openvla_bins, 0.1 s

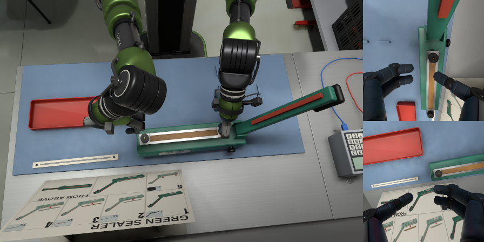R -159 18 700, -6 32 95, 100 -1 7, 36, tips 0 -27 129, 12 26 130, -12 26 130. L 112 -8 805, -6 31 95, 1 95 -31, 35, tips 0 27 130, 12 -26 131, -12 -26 131. Base. Camera 1756, 6 -32 -95

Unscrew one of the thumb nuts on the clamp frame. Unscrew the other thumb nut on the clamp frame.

135 131 141 127 132 140 73 128 128 128 128 128 128 128 128 128 130 133 130 128 128 128 72 128 128 128 128 128 128 128 128 128 128 128 128
